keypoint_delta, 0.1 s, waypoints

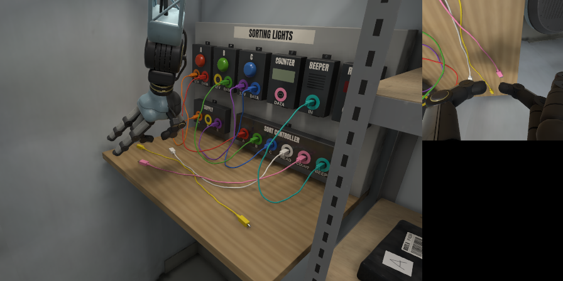R -154 333 762, -17 93 31, -87 1 -50, 22, tips 0 -24 158, 30 125 157, 0 22 160, -30 125 157. Camera 447, 1 40 92, 100 -3 0

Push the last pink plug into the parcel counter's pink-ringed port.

R489512511489499501486498489t500500500i500500500m500500500r500500500
